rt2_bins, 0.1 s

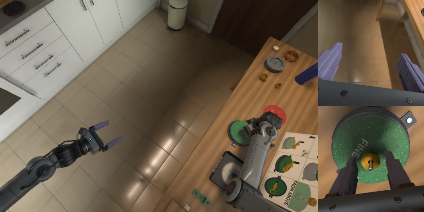R 343 -526 60, 0 0 -100, -26 97 0, 48. L 395 192 219, 47 -73 -50, -83 -56 4, 94. Camera 216 -7 931, 37 -5 -93, -12 -99 0

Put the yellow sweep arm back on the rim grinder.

0 128 128 128 127 127 169 125 128 128 128 128 128 128 0
